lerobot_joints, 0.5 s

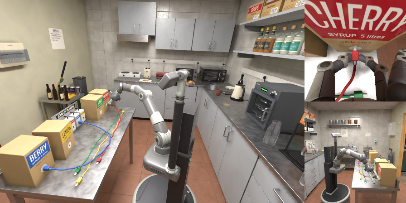R joints 35 44 13 54 0 63 24, 831 -298 75, 60 12 -79, 25 -97 3, 14, tips 0 -20 174, 30 122 160, 0 18 177, -30 126 155. Torso joints 535. Base. Camera -215 890 736, 37 -85 -37, -91 -41 4
{"j1.pos": 35.2, "j2.pos": 44.5, "j3.pos": 13.5, "j4.pos": 54.3, "j5.pos": 0.0, "j6.pos": 62.5, "j7.pos": 23.6, "grip.pos": 9, "thumb_x.pos": 0.0, "thumb_y.pos": -20.0, "thumb_z.pos": 174.3, "index_x.pos": 30.3, "index_y.pos": 121.8, "index_z.pos": 159.5, "middle_x.pos": 0.0, "middle_y.pos": 17.6, "middle_z.pos": 176.8, "ring_x.pos": -30.3, "ring_y.pos": 126.2, "ring_z.pos": 155.4, "t1.pos": 535.1, "forward.pos": 0.0, "left.pos": 0.0, "turn_left.pos": 0.0}

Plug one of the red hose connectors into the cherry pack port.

{"j1.pos": 33.3, "j2.pos": 47.6, "j3.pos": 12.7, "j4.pos": 49.3, "j5.pos": -1.1, "j6.pos": 64.2, "j7.pos": 24.5, "grip.pos": 0, "thumb_x.pos": 0.0, "thumb_y.pos": 13.9, "thumb_z.pos": 155.5, "index_x.pos": 30.3, "index_y.pos": 127.0, "index_z.pos": 154.3, "middle_x.pos": 0.0, "middle_y.pos": -32.8, "middle_z.pos": 142.6, "ring_x.pos": -30.3, "ring_y.pos": 126.5, "ring_z.pos": 155.2, "t1.pos": 535.0, "forward.pos": -0.1, "left.pos": 0.0, "turn_left.pos": 0.0}
